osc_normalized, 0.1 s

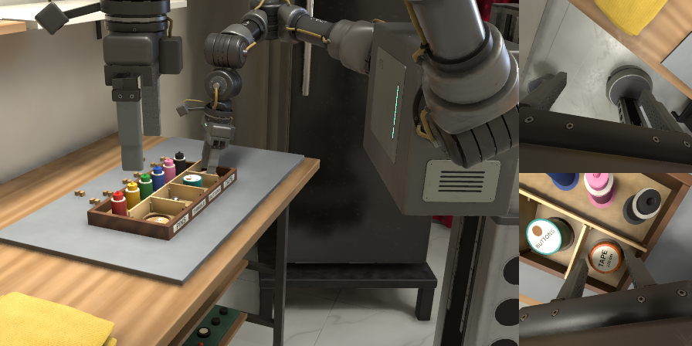R 481 -302 56, 18 6 -98, 28 -96 0, 55. L 499 406 352, 0 0 -100, 0 -100 0, 110. Camera 381 1012 549, -2 -93 -36, -100 1 2

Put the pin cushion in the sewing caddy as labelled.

[-0.003, -0.036, 0.049, 0.000, 0.000, 0.000, 0.00, 0.000, 0.000, 0.000, 0.000, 0.000, 0.000, -1.00]
